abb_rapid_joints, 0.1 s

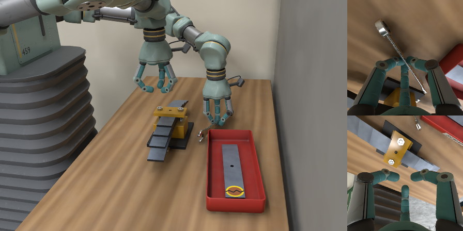R joints 107 5 -109 97 -99 85 -28, 446 43 1012, 0 0 -100, 0 -100 0, 27, tips 0 -22 132, 19 11 132, -18 11 132. L joints 79 24 -95 68 -124 89 -4, 608 162 864, 5 -2 -100, 91 -40 5, 1, tips 0 12 146, 6 -4 145, -5 -4 146. Torso joints 409. Base. Camera 698 -824 1368, -21 87 -44, 98 21 -4
T_ROB_R: MoveAbsJ [107.0,5.1,-109.1,96.8,-99.1,84.7,-28.3], vmax, fine, tool0;
T_ROB_R: g_MoveTo 26.9;
T_ROB_R: Set_thumb [0.0,-21.8,132.3];
T_ROB_R: Set_index [18.9,10.6,132.4];
T_ROB_R: Set_middle [-18.0,10.7,132.1];
T_ROB_L: MoveAbsJ [79.2,24.0,-95.1,68.5,-123.5,88.8,-4.1], vmax, fine, tool0;
T_ROB_L: g_MoveTo 0.9;
T_ROB_L: Set_thumb [0.0,11.7,146.1];
T_ROB_L: Set_index [5.9,-4.2,144.7];
T_ROB_L: Set_middle [-4.9,-4.2,145.6];
Set_torso [409.4];
Set_base [0.0,0.0,0.0];

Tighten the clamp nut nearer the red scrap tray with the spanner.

T_ROB_R: Set_thumb [0.0,-21.7,132.3];
T_ROB_R: Set_index [19.3,10.2,132.2];
T_ROB_R: Set_middle [-18.1,10.8,132.1];
T_ROB_L: MoveAbsJ [78.1,29.6,-93.6,74.8,-126.0,84.9,0.7], vmax, fine, tool0;
T_ROB_L: g_MoveTo 6.4;
T_ROB_L: Set_thumb [0.0,-4.7,137.2];
T_ROB_L: Set_index [-11.7,6.4,131.5];
T_ROB_L: Set_middle [13.4,7.7,131.2];
Set_base [0.1,0.1,0.0];
